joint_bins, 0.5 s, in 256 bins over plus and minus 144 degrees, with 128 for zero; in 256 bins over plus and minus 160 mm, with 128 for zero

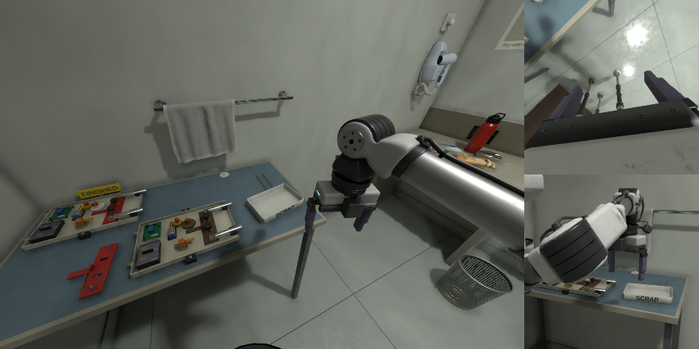R joints 102 110 -62 123 122 -100 29, 521 -190 187, 0 0 -100, 0 -100 0, 110. Torso joints 481. Base. Camera 257 -5 520, 83 -5 -56, -6 -100 0

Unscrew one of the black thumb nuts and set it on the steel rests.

128 128 128 128 128 128 128 255 128 199 77 140
